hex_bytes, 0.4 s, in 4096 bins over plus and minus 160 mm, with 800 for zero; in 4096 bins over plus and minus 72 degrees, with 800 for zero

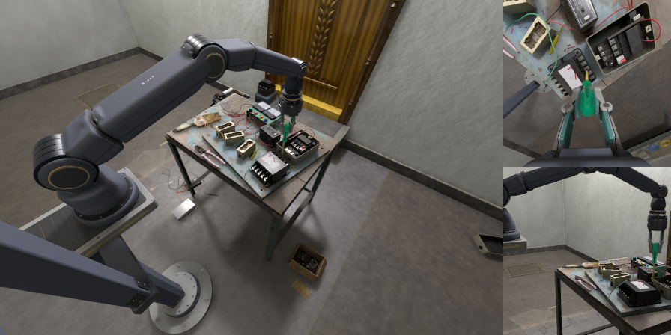R 133 485 592, 1 100 2, 98 -1 18, 20. Camera 721, 0 77 64, 100 0 0

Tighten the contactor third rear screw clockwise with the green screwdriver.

7F97FE84C800800800FDC
